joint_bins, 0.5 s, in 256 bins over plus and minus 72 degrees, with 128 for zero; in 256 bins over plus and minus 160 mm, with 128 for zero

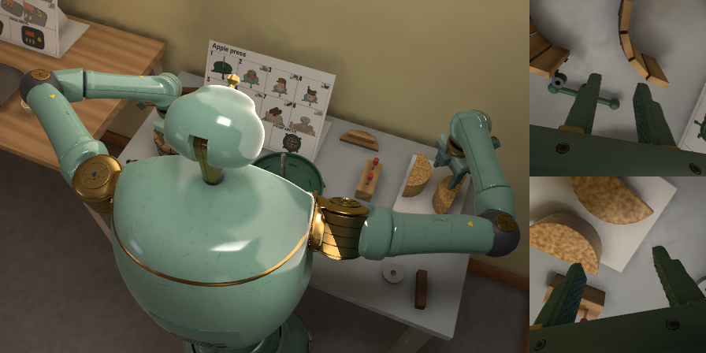R joints 52 78 -49 93 114 -105 -74, 427 -513 946, 1 -1 -100, -87 -49 -1, 66. L joints 107 54 -118 119 110 -83 161, 409 251 928, -1 0 -100, 95 -30 -1, 33. Torso joints 338. Base. Camera -357 -201 2015, 53 13 -84, 21 -98 -2

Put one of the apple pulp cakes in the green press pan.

113 129 127 122 88 182 49 152 126 133 127 127 125 130 130 75 128 128 128 128
